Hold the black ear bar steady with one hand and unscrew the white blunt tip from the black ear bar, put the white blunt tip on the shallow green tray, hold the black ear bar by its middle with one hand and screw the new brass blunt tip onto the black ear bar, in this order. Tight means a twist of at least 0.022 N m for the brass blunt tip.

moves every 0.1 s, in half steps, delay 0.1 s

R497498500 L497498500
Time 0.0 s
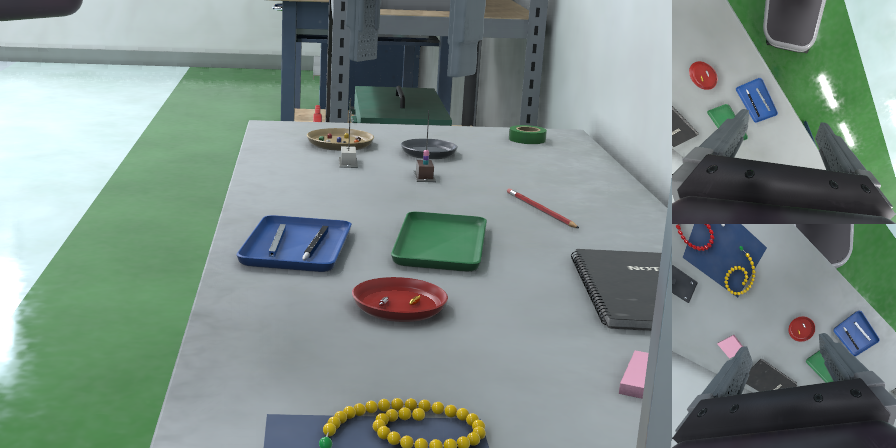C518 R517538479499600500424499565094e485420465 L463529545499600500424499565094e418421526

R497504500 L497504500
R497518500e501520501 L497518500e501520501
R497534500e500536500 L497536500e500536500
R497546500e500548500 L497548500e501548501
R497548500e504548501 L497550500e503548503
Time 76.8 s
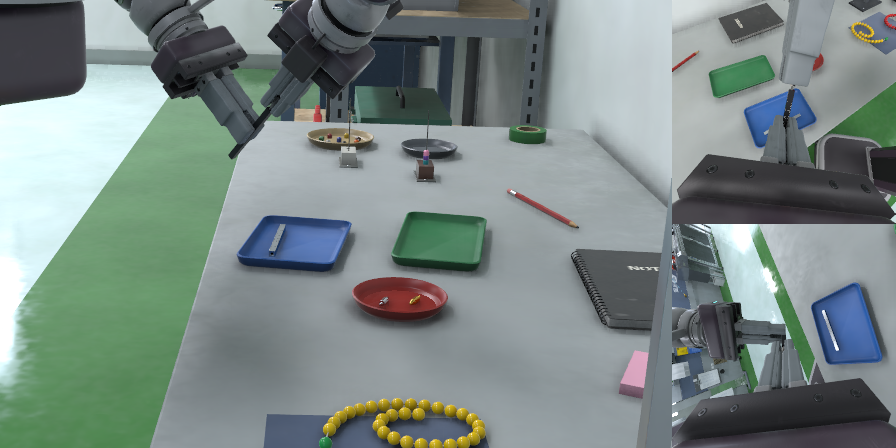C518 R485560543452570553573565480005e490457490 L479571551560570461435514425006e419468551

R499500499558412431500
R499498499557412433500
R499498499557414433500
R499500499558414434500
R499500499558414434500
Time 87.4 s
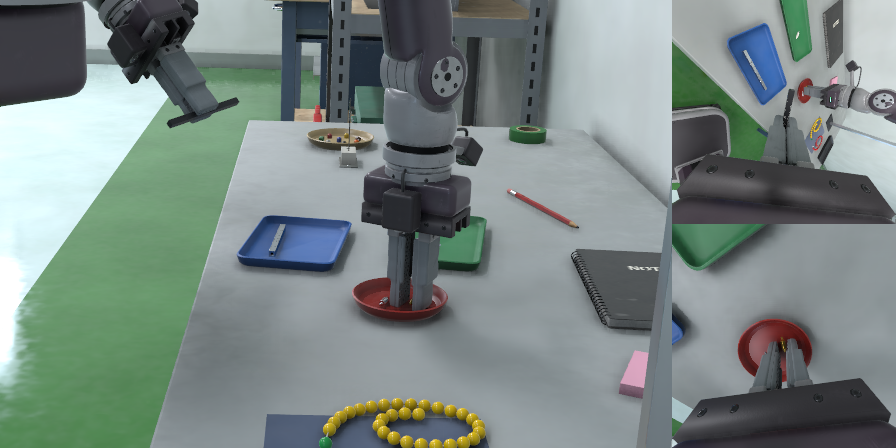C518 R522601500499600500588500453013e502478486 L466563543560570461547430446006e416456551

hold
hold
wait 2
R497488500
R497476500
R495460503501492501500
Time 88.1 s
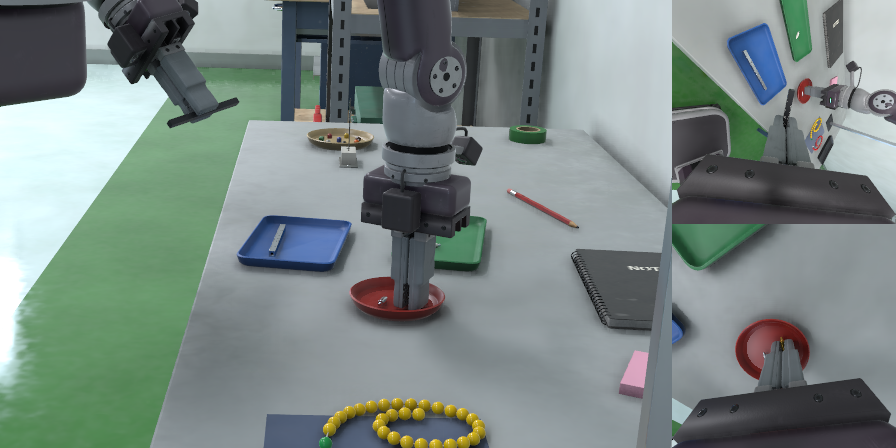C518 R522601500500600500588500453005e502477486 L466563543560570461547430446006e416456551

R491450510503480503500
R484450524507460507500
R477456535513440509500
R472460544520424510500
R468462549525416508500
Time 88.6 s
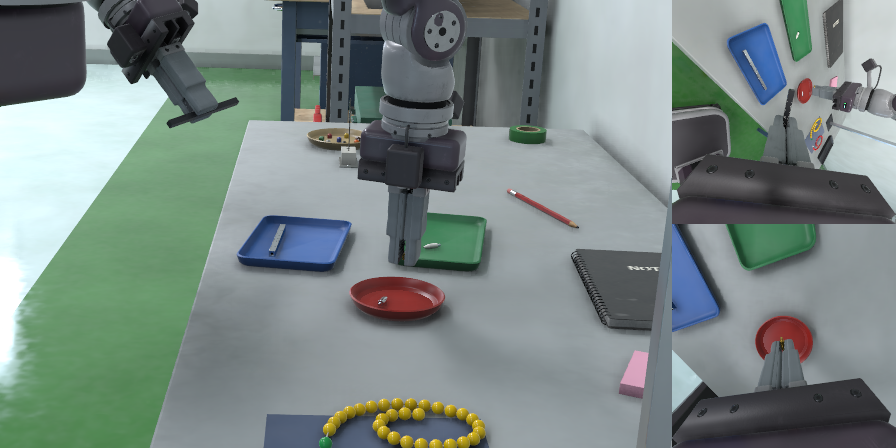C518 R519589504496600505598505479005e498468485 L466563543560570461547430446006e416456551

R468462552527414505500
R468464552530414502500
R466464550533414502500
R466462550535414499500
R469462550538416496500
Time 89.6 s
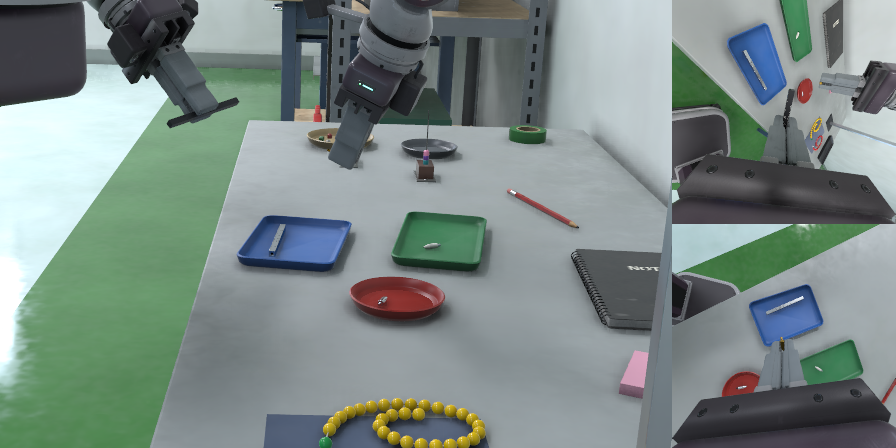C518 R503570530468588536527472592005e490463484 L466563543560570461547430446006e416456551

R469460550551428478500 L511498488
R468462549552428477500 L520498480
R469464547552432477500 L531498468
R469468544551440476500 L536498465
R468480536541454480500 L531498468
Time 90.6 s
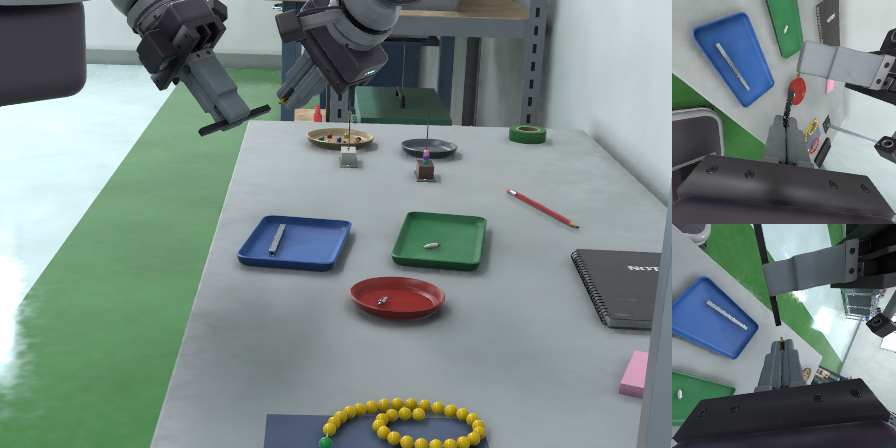C518 R489560549452569554442428539005e484468486 L476564534560570461547430446006e422457544

hold
hold
hold
R497498497499500499500
R496498496496500496500
R493498493493500493500
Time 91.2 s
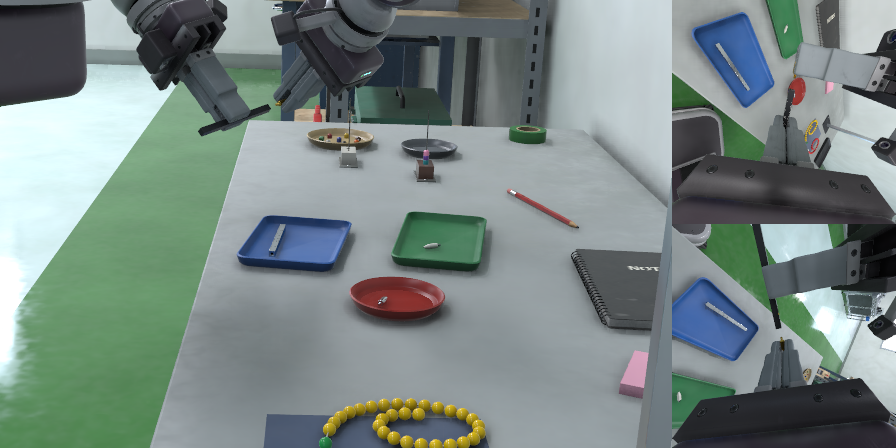C518 R488560549452569554442429540005e484468486 L476564534560570461547430446006e422457544

R493498493491500492500
R493500493493500493500
R496500496496500496500
hold
hold
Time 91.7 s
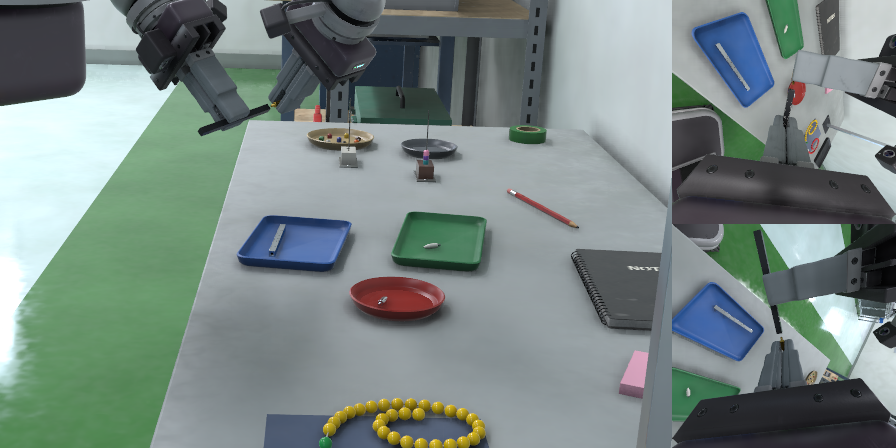C518 R487560548456575550439434544005e481465486 L476564534560570461547430446006e422457544

hold
R496498496
R494498495
R493500493
R493500493
R494500495
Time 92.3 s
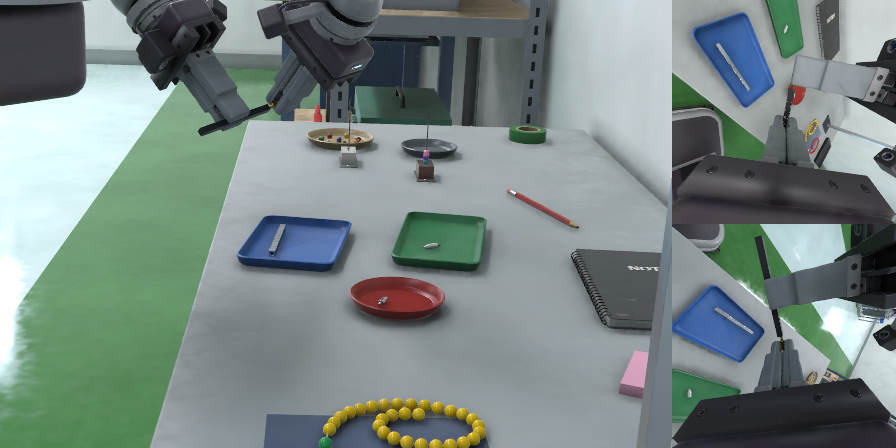C518 R486561547456575550439434544005e481465486 L476564534560570461547430446006e422457544

R494498495497500500500
R496498496494500498500
R497498497494500495500
R497498497491500489500
R497498497486502485500
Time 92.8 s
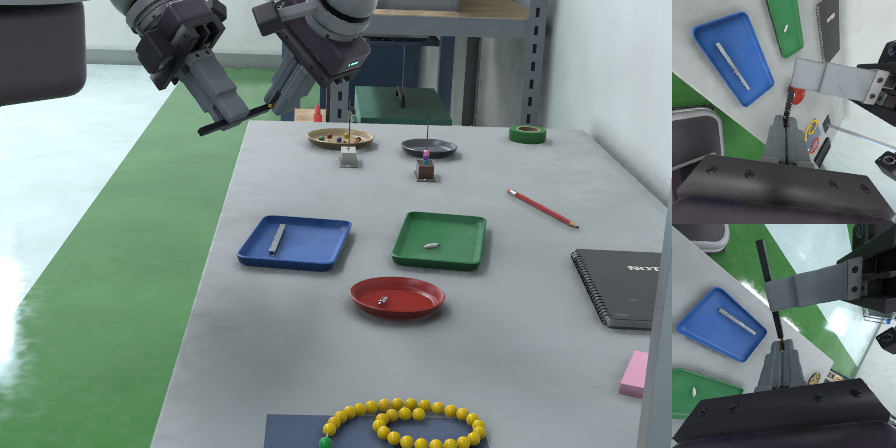C518 R486561547458578547437438546005e480463486 L476564534560570461547430446006e422457544

R496498499483502483500
R496498499482504481500
R497498497480504480500
R497498497480504480500
R497498497482502481500
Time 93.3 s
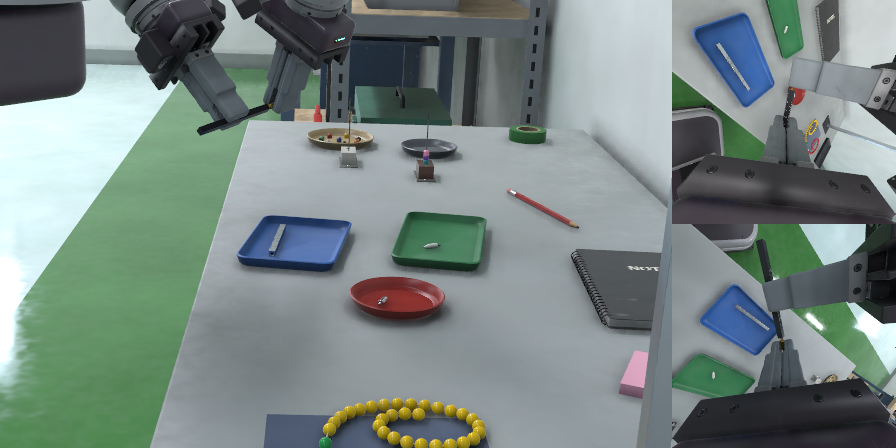C518 R486561547475590535429458557005e474457488 L476563534560570462547430446006e422456543

R496498499482502481500
R496498499483504483500
R496496499486504485500
R496496499488502489500
R496498499491502492500
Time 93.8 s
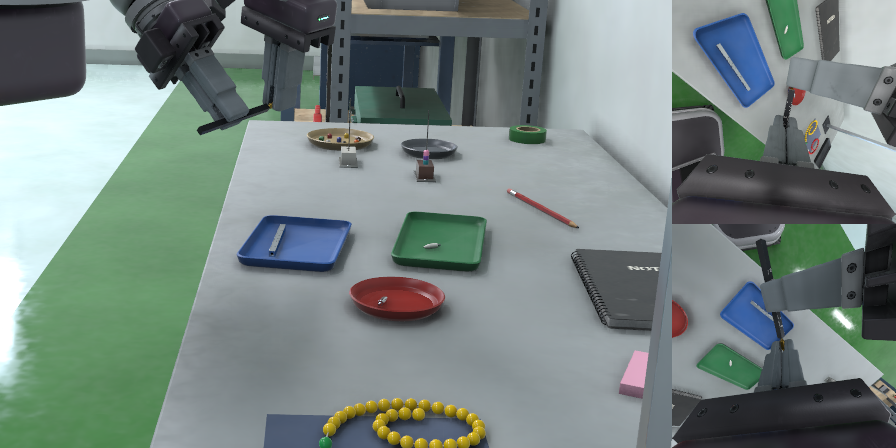C518 R486561547491597522425479563005e469453493 L476563535560570462547430446006e422456543

hold
hold
R497496497
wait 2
R499496501
R500496503
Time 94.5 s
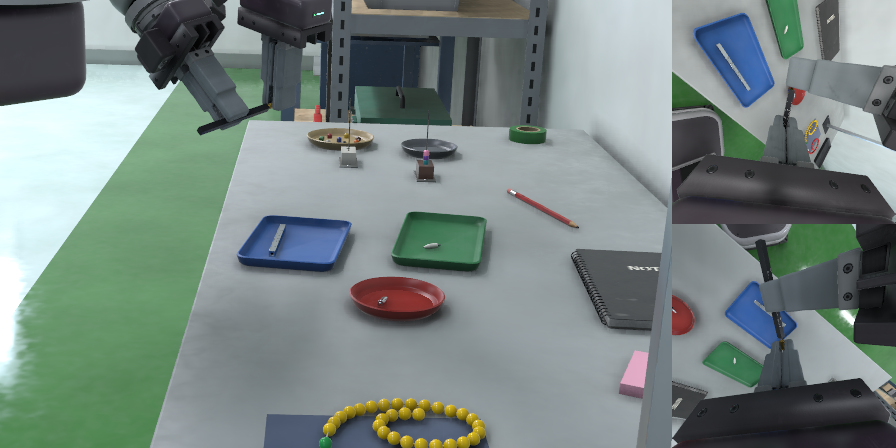C518 R486561547494598519425483564005e468452494 L476563535560570462547430446006e422456544

hold
hold
R499496501
hold
R499496501500500500511
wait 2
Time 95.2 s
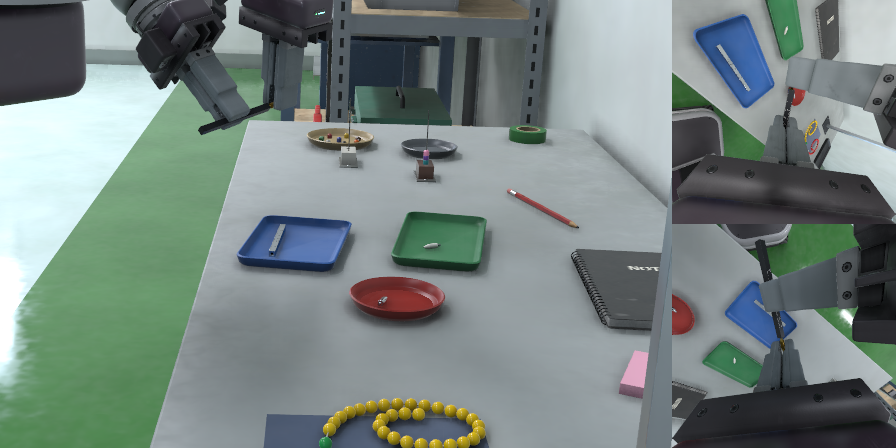C518 R486561547494598518425483564017e468453495 L476563535560570462547430446006e422456544

hold
hold
R500492497
R500484494501498501500
R501476493504486501500
R501474490508472499500
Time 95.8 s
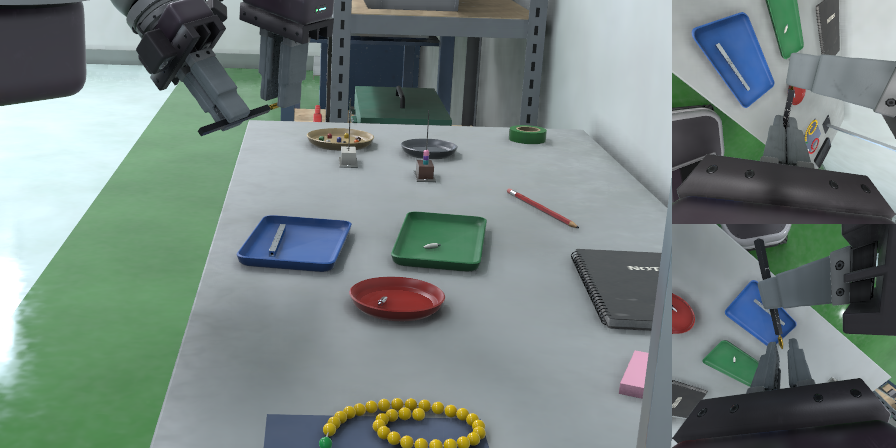C518 R486559547493598519425482564016e468452494 L476564535560570461547430446006e422457544

R499480489516450500500 L499500501504504496500
R498488487524432500500 L498502506509512492500
R499494489531420498500 L495508512522526484500
R501496487535416494500 L495512517534538477500
R499498486540416490500 L496516523542548470500
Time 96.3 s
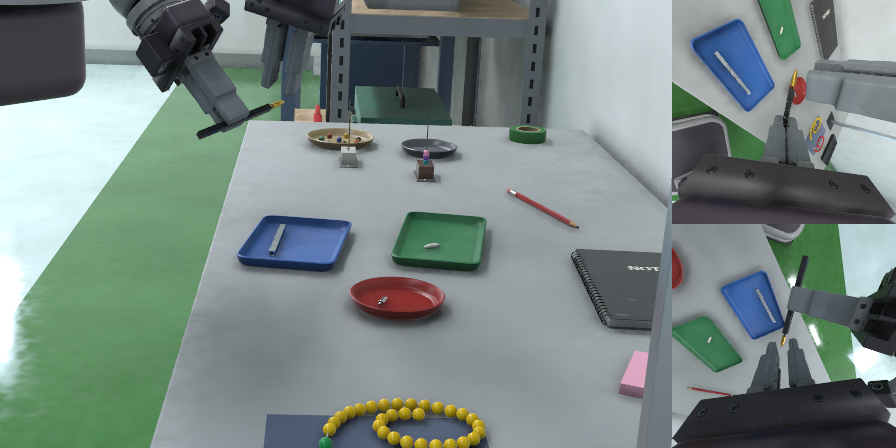C518 R487555545482594529405475519016e470451487 L476565536560569461537432437006e422458545

R496498486543418487500 L495516527548552467500
R498496487546420484500 L498516530550554464500
R498496487547422483500 L500514530550556464500
R498498487550428480500 L506510529550558464500
R499498489548436481500 L512506529549556466500
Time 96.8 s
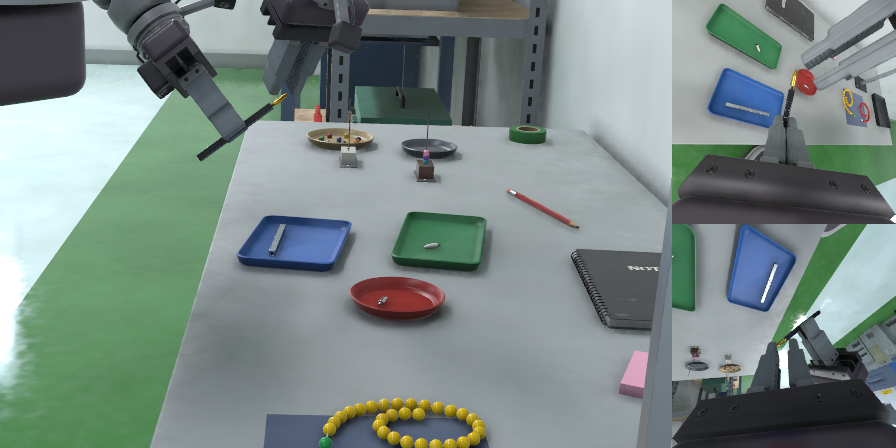C518 R487555542464582545418494444016e474458480 L475569543562568461483463409006e420464549

R498496490540452485500 L513504528548554467500
R498498493526468488500 L512502526543548469500
R498498496514484493500 L507500519532536475500
L504500511522524484500
R497498497
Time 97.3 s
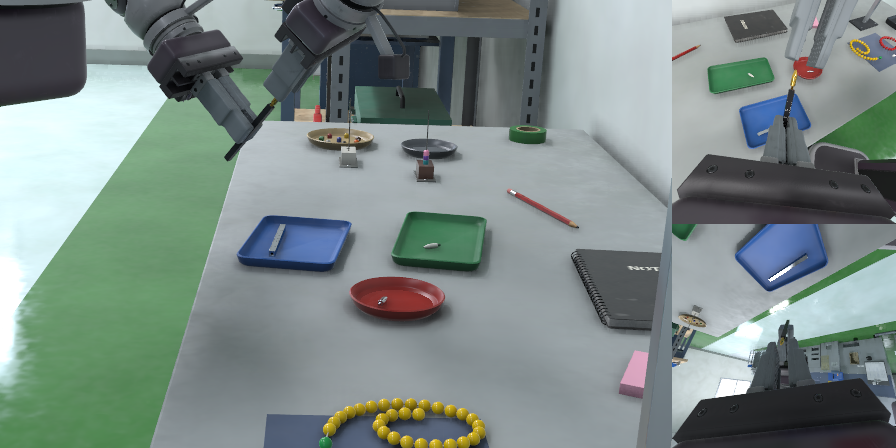C518 R487554540454572552445524420016e477463477 L478571550562566459439508421006e419469552

L500498500503504497500
hold
hold
R495506503495508506500
R492512506491516510497
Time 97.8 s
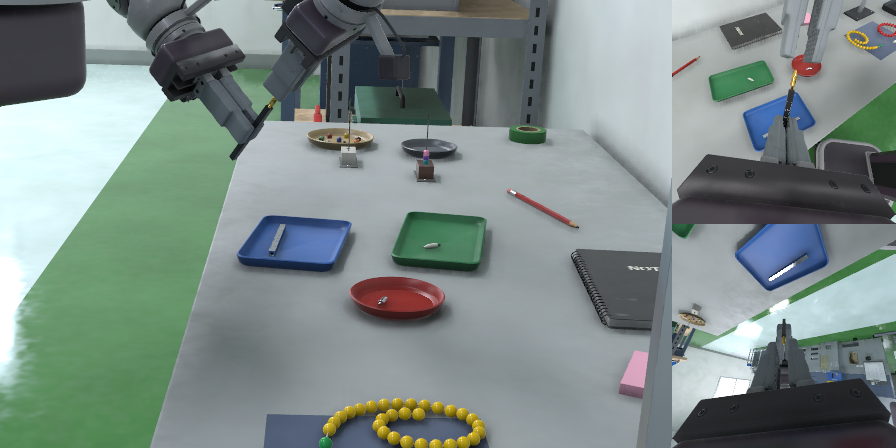C518 R487554540454572553445524420016e477463476 L479571551562566458435514425006e419470553

R488518511489516512500
R485520514492512509500
R487516512
R491512508499502501500
R495506503
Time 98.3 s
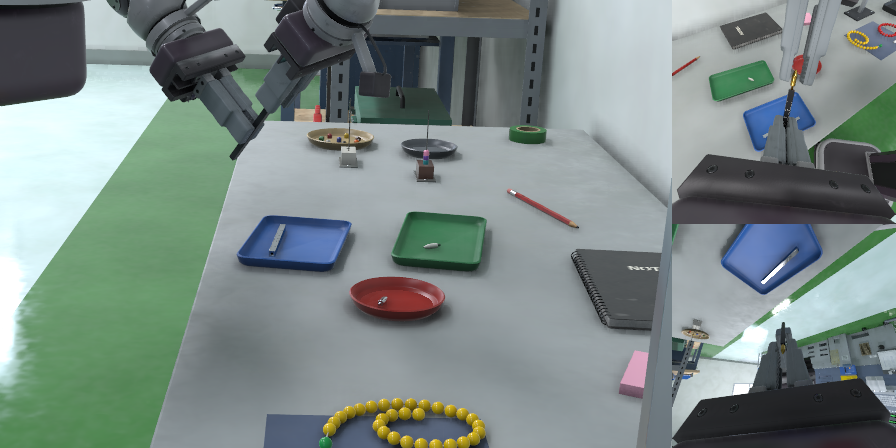C518 R484559543454572552435513425013e477466479 L479571551562566458435514425006e419470553

hold
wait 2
R497498500
hold
R500498500
R500498500500502500487
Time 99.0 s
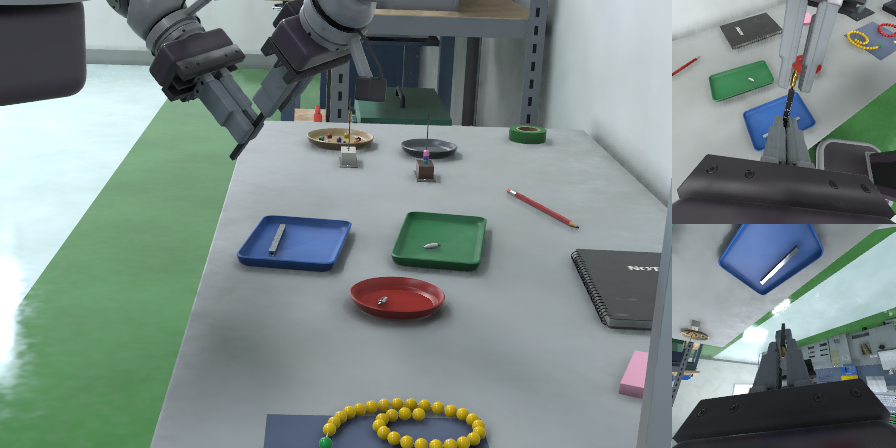C518 R484560543454572552435513425013e477467480 L479571551562566458435514425006e419470553

R499498499
hold
hold
R499498499497504503500
R499498499480532522500
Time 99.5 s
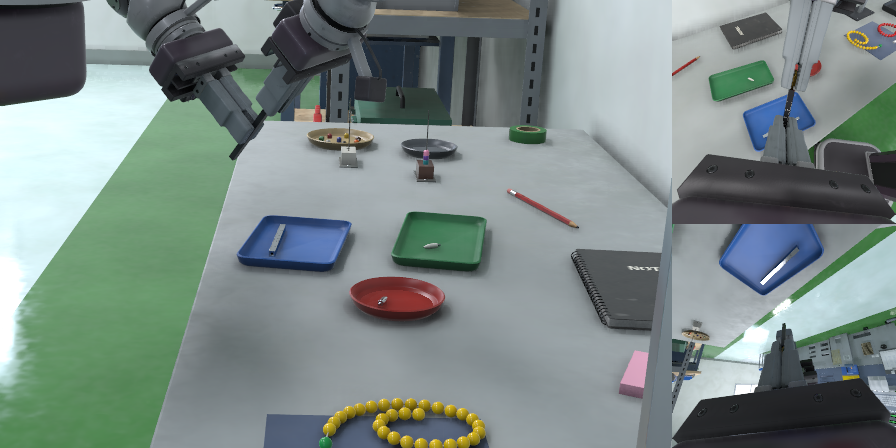C518 R484560543454572552435513425005e477467480 L479571551562566458435514425006e419470553

R499498499462562546500
R499498499451578558500
R499498499449582561500
R499498499447582560500
R497498497449582561500
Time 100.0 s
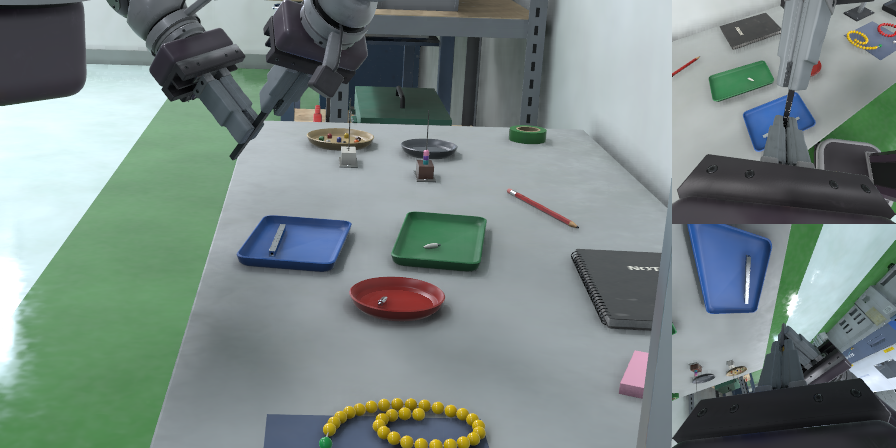C518 R484560544454572553411465471005e479464482 L479571551562566458435514425006e419470553

R497498497449582561500
R497498497449582561500
R499498499450582560500
R499498499449582561500
R497498497449582561500
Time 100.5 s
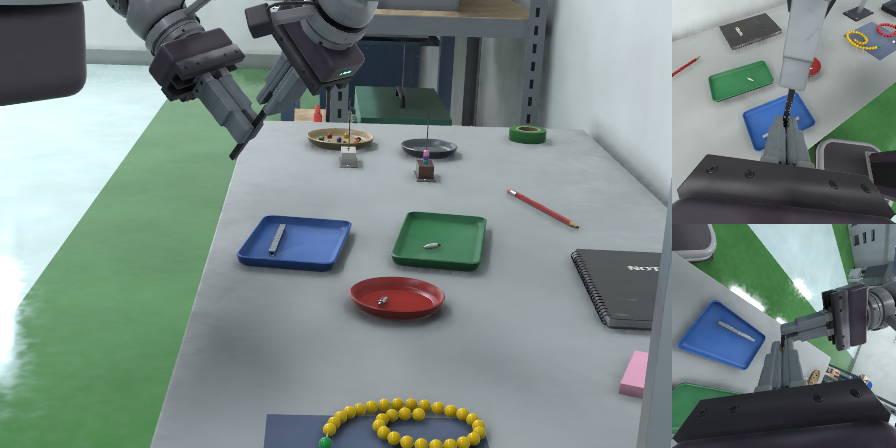C518 R484560543455572553453431555005e482461485 L479571551562566458435514425006e419470553

R496498499449582561500
R496498499450582560500
R496498499449582561500
R499498499449582561500
R499498499449582561500
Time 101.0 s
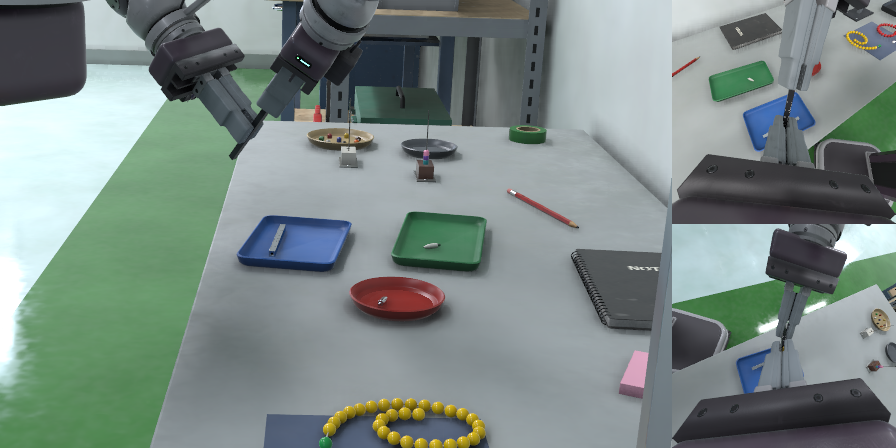C518 R484560543455572552540464584005e485459487 L478571551563566458435514425006e419470553

R499498499450582560500
R497496500450584560500
R497496500450582560500
R497496500449582561500
R499498499449582561500 L499500499
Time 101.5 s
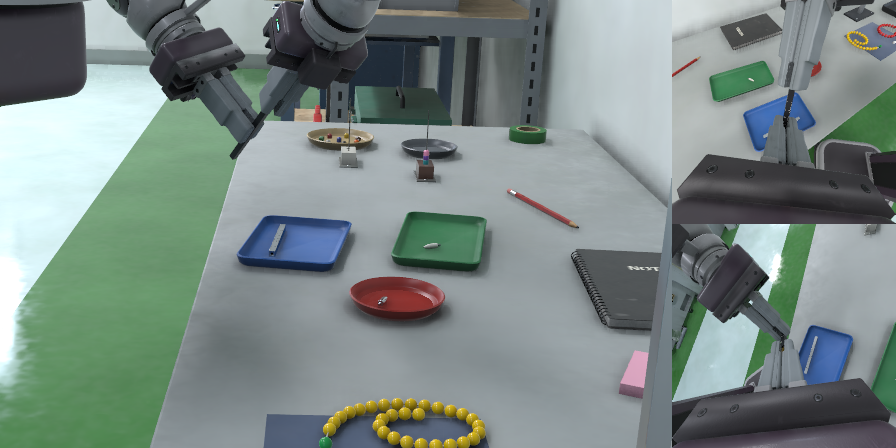C518 R484560543454572552589533532005e487457489 L479571551563566458435514425006e419470553

R499498499450584560500
R499498499448582558500
R499498499447582560500
R499498499449582561500
R499498499450584560500
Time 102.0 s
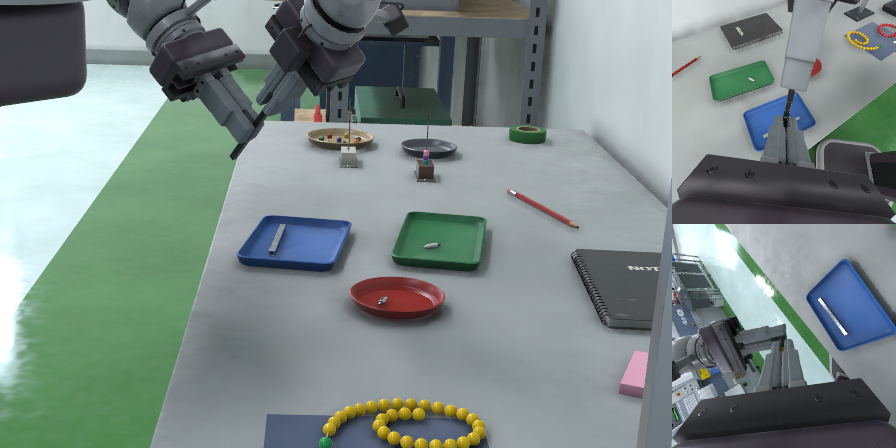C518 R484560543454572552550569448005e488456491 L479571551563566458435514425006e419470553

R499496499448582558500
R499498499451576555500
R499498499470550537500
hold
hold
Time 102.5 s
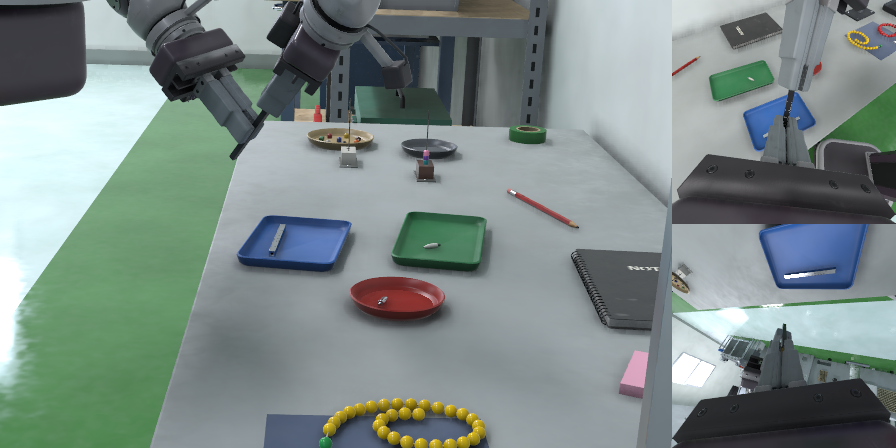C518 R484560544454572552473545415005e489455492 L479571551562566458435514425006e419470553

R499498499500500500500
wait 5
R500496497
hold
hold
hold
R500498497500500500510
R500498497500500500508
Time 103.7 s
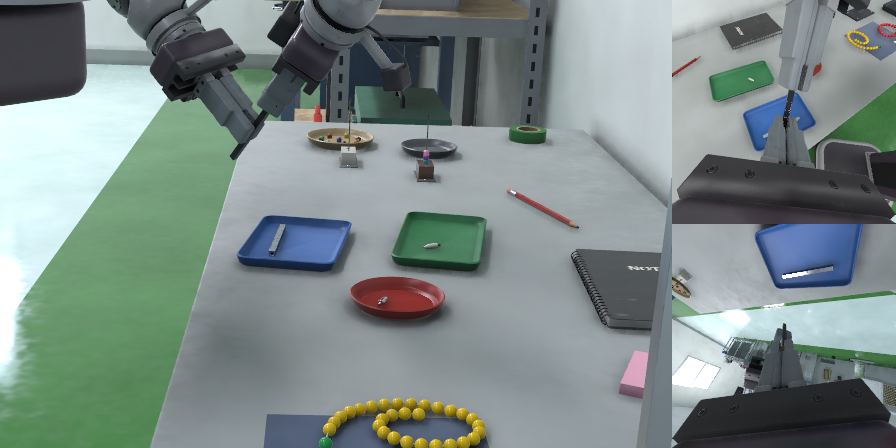C518 R484560543454572553471544415009e490455492 L479571551562566458435514425006e419470553

R499498499
hold
R497498500512480487500
R499498499533446460500
R497498497549422442500
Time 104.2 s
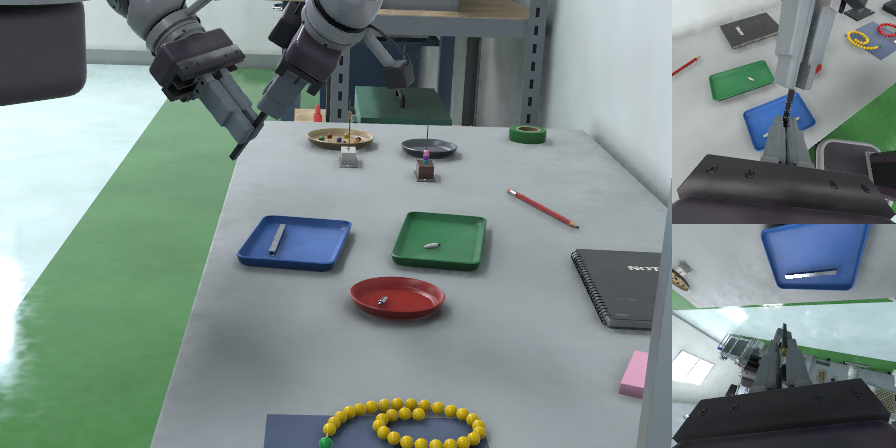C518 R484560544454572552483551415013e490455492 L479571551562566458435514425006e419470553

R497498497554412436500
R499498499557412436500
R499500499557410436500
R499498499555412434500
R499498499555412434500
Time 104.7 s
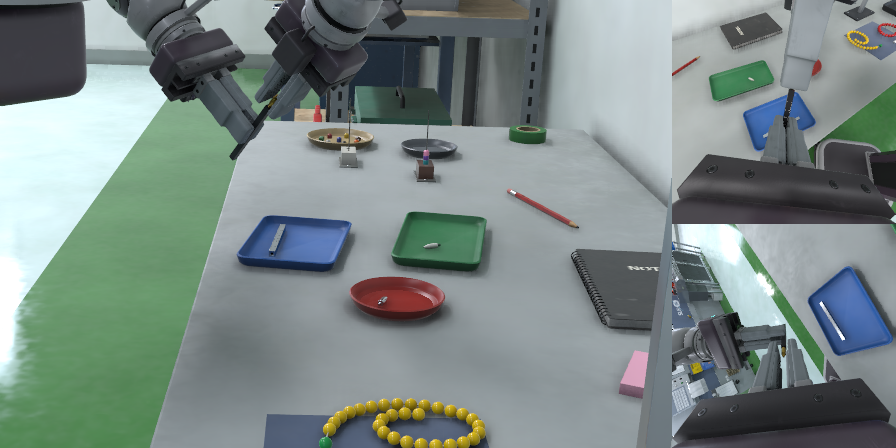C518 R484560543454572552570566471013e488456491 L479571551562566458435514425006e419470553

R499498499557410436500
R497498497557410436500
R499498499555410434500
R499498499555412434500
R499498499555412434500
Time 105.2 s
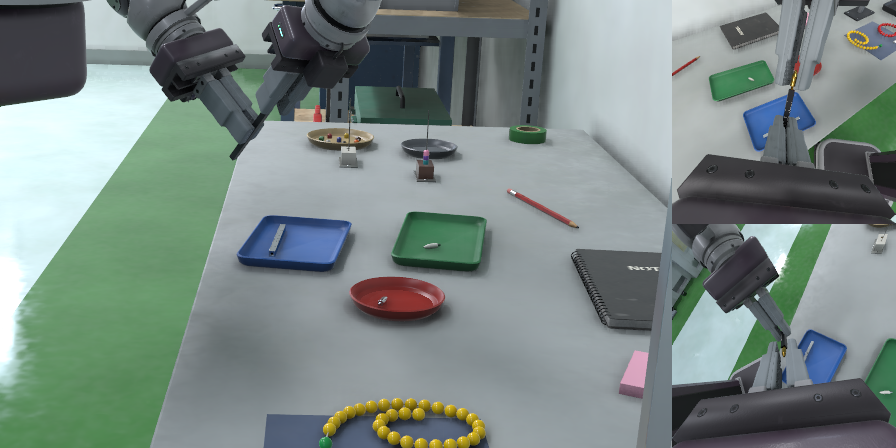C518 R484560543454572552580508559013e487458489 L479571551562566458435514425006e419470553

R499498499557412436500
R499498499555410434500
R499498499555410434500
R497498500555410434500
R499498499554412436500
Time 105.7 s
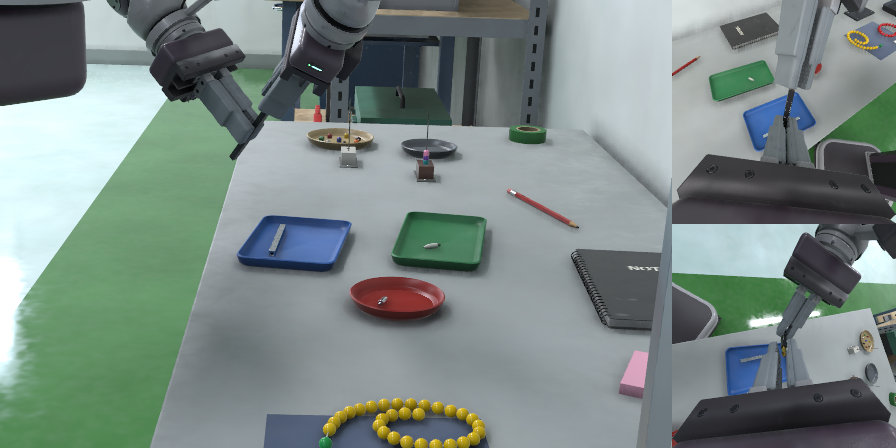C518 R484560543454572552501441581013e484459487 L479571551562566458435514425006e419470553

R499498499555412434500
R499498499555412434500
R497498497555410434500
R499498499555410434500
R499498499555410434500
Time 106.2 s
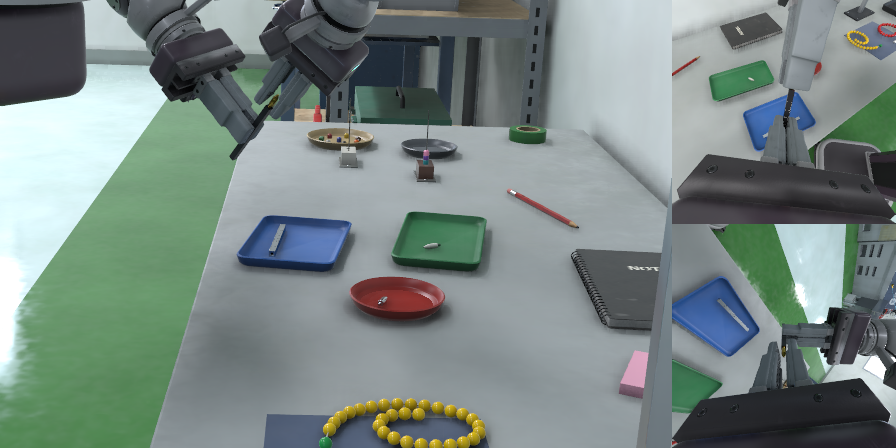C518 R484560543454572552420441512013e481462484 L479571551562566458435514425006e419470553

R499498499554412436500
R499498499554412436500
R499500499555412434500
R499498499545432449500
R497498497524464473500
